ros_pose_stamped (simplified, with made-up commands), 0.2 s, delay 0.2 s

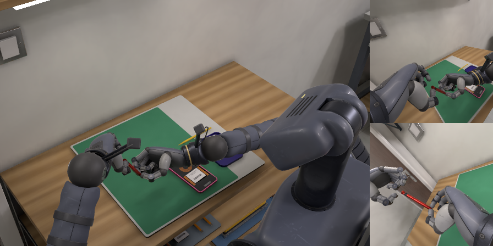R 482 30 929, 0 98 -22, 100 0 -1, 0, tips 18 36 106, 19 53 108, 7 45 62, -10 43 56, -21 38 54. L 488 62 1017, -7 -50 -86, -86 47 -21, 13, tips 17 -28 106, 17 -67 107, 6 -44 74, -10 -40 66, -21 -39 60. Base. Camera -82 562 1796, 46 -59 -66, -78 -63 2
right_pose: {position: {x: 0.4816, y: 0.0299, z: 0.9288}, orientation: {x: -0.554, y: -0.550, z: -0.441, w: 0.443}}
right_gripper: {position: 0.0000}
right_thumb: {thumb_x: 0.0180, thumb_y: 0.0358, thumb_z: 0.1057}
right_index: {index_x: 0.0189, index_y: 0.0531, index_z: 0.1078}
right_middle: {middle_x: 0.0066, middle_y: 0.0452, middle_z: 0.0625}
right_ring: {ring_x: -0.0102, ring_y: 0.0428, ring_z: 0.0565}
right_little: {little_x: -0.0208, little_y: 0.0382, little_z: 0.0540}
left_pose: {position: {x: 0.4883, y: 0.0624, z: 1.0171}, orientation: {x: 0.470, y: -0.843, z: 0.210, w: 0.158}}
left_gripper: {position: 0.0125}
left_thumb: {thumb_x: 0.0171, thumb_y: -0.0275, thumb_z: 0.1064}
left_index: {index_x: 0.0175, index_y: -0.0665, index_z: 0.1075}
left_middle: {middle_x: 0.0062, middle_y: -0.0436, middle_z: 0.0740}
left_ring: {ring_x: -0.0099, ring_y: -0.0402, ring_z: 0.0660}
left_little: {little_x: -0.0213, little_y: -0.0391, little_z: 0.0598}
base: {forward: 0.0000, left: 0.0000, turn_left: 0.000}

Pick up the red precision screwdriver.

right_pose: {position: {x: 0.4812, y: 0.0291, z: 0.9291}, orientation: {x: -0.553, y: -0.549, z: -0.442, w: 0.443}}
right_gripper: {position: 0.0005}
right_thumb: {thumb_x: 0.0187, thumb_y: 0.0421, thumb_z: 0.1028}
right_index: {index_x: 0.0200, index_y: 0.0478, index_z: 0.1047}
right_middle: {middle_x: 0.0066, middle_y: 0.0452, middle_z: 0.0624}
right_ring: {ring_x: -0.0103, ring_y: 0.0430, ring_z: 0.0560}
right_little: {little_x: -0.0202, little_y: 0.0382, little_z: 0.0543}
left_pose: {position: {x: 0.4837, y: 0.0352, z: 0.9612}, orientation: {x: 0.469, y: -0.842, z: 0.213, w: 0.161}}
left_gripper: {position: 0.0126}
left_thumb: {thumb_x: 0.0168, thumb_y: -0.0268, thumb_z: 0.1069}
left_index: {index_x: 0.0168, index_y: -0.0667, index_z: 0.1078}
left_middle: {middle_x: 0.0062, middle_y: -0.0437, middle_z: 0.0740}
left_little: {little_x: -0.0210, little_y: -0.0392, little_z: 0.0598}
base: {forward: -0.0001, left: 0.0000, turn_left: 0.000}
